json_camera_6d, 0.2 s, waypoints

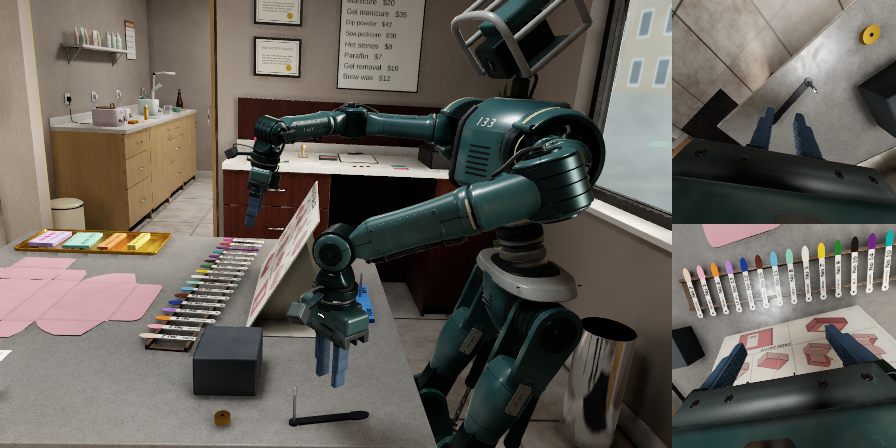R -202 -23 1240, -24 93 27, -3 -29 96, 110. L -9 235 802, -5 96 28, -64 -25 73, 28. Base. Camera 547, 5 -96 -28
{"right": {"position": [-0.202, -0.023, 1.240], "rotation": [-0.970, -0.224, -0.096, -0.029, -0.285, 0.958], "gripper": 0.110}, "left": {"position": [-0.009, 0.235, 0.802], "rotation": [-0.767, 0.136, -0.627, -0.639, -0.246, 0.729], "gripper": 0.028}, "base": [0.000, 0.000, 0.000]}

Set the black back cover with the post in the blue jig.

{"right": {"position": [-0.202, -0.023, 1.240], "rotation": [-0.970, -0.224, -0.096, -0.029, -0.285, 0.958], "gripper": 0.110}, "left": {"position": [-0.009, 0.234, 0.802], "rotation": [-0.767, 0.135, -0.627, -0.639, -0.246, 0.729], "gripper": 0.028}, "base": [0.000, 0.000, 0.000]}
